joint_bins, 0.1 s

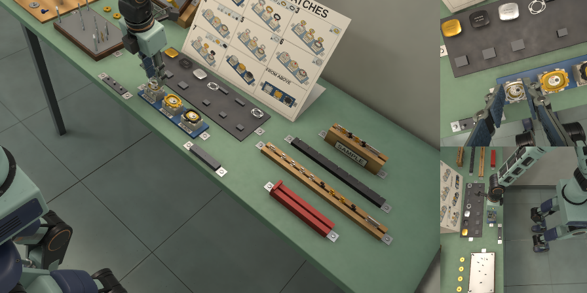R joints -16 30 -7 116 4 22 6, 520 72 900, 22 0 -98, 0 -100 0, 32. Torso joints 371. Base. Camera -3 -536 1616, 51 36 -78, 67 -73 11

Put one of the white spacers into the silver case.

129 130 129 128 128 127 127 54 128 128 128 128
